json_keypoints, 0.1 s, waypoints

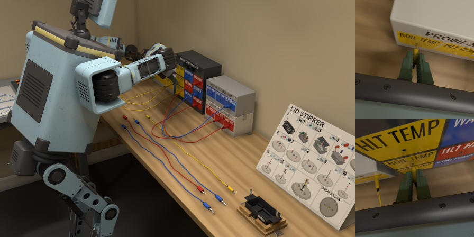R 650 53 113, 60 -9 -79, -15 -99 -1, 10. L 690 320 53, 60 -10 -80, -16 -99 1, 10. Base. Camera -660 -1529 970, 57 68 -47, 77 -64 0
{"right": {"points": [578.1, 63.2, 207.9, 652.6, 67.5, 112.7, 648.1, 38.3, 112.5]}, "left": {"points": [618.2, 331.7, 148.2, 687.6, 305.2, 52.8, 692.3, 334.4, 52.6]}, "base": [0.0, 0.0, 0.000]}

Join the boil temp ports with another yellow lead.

{"right": {"points": [593.1, 60.9, 207.7, 667.1, 59.6, 112.7, 663.7, 39.4, 112.5]}, "left": {"points": [629.4, 329.7, 148.3, 700.9, 308.5, 53.8, 703.8, 328.3, 53.7]}, "base": [0.2, -0.2, 0.000]}
